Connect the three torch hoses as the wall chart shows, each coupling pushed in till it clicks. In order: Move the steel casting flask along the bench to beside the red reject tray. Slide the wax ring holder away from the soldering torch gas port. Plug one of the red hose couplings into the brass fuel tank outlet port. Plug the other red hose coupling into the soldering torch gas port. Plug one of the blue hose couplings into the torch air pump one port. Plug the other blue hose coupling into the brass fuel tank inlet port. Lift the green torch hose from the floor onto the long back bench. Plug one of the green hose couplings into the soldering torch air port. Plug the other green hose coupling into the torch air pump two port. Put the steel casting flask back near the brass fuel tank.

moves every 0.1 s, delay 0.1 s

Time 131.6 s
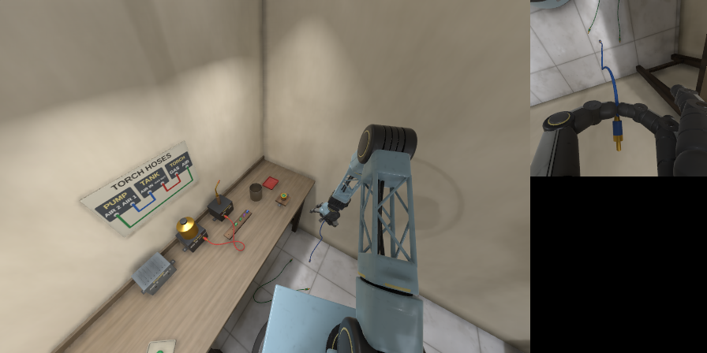C545 R600748405505598520440487579000t500486658i530595676m500507662r470594677e585571354 E515545

R508457507500494498500e500469481
R508457506500494498500e500469480
R508457504500495499500e499470479
R508458502500495499500
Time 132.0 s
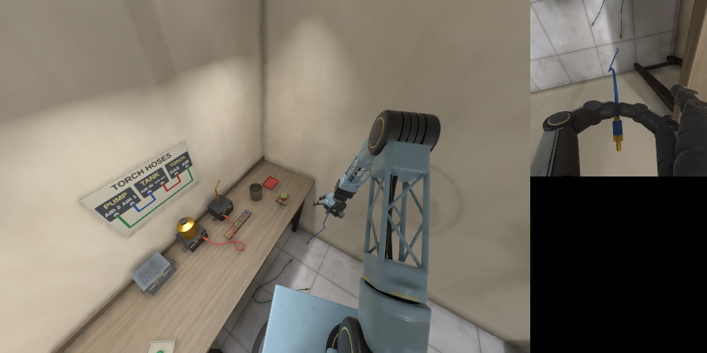C545 R603729408505598521432488573000t500486658i530595676m500507662r470594677e584558346 E515545

R507458501500495499500
R507458501500495499500
R507458499500496499500
R507459498501496499500
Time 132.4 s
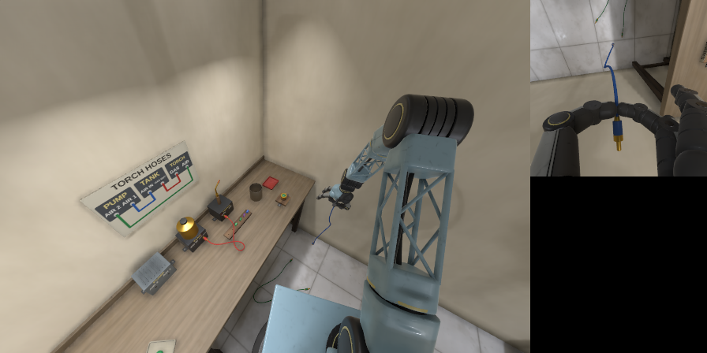C545 R606711409505598521427489567000t500486658i530595676m500507662r470594677e584545336 E515545

R506459498501496499500
R506459498500497499500e500477474
R505458499500497499500
R505458499500497499500
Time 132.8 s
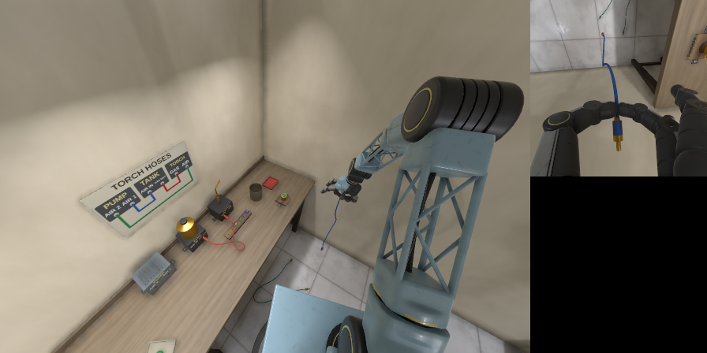C545 R609693408506597523423490563000t500486658i530595676m500507662r470594677e583535325 E515545

R505457499500497499500
R504457499501498499500
R504457499501498499500
R503458498500498498500
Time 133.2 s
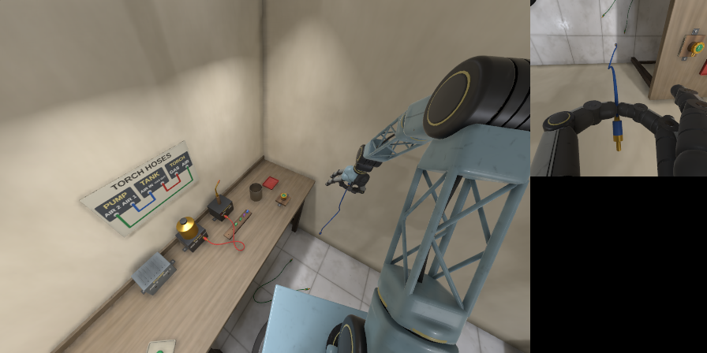C545 R611675407506597524420490560000t500486658i530595676m500507662r470594677e582525313 E515545

R502458499500498498500
R501459498500498499500
R501460496
R502462496501499499500
